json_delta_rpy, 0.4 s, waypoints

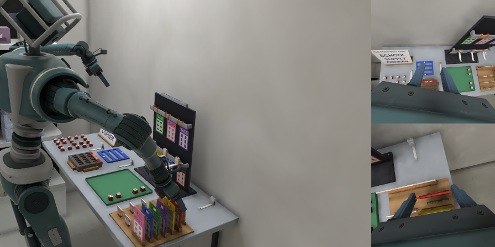R 422 -377 110, 50 0 -87, 0 -100 0, 88. L 441 326 416, 55 -15 -82, -26 -97 0, 40. Base. Camera -289 -1354 866, 56 76 -34, 82 -57 7

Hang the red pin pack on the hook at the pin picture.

{"right": {"position": {"x": 0.1, "y": 0.1, "z": 1.6}, "grip": 0.64}, "left": {"position": {"x": -0.1, "y": 0.1, "z": -0.1}}, "base": {"forward": 0.1, "left": 0.0, "turn_left": 0.0}}
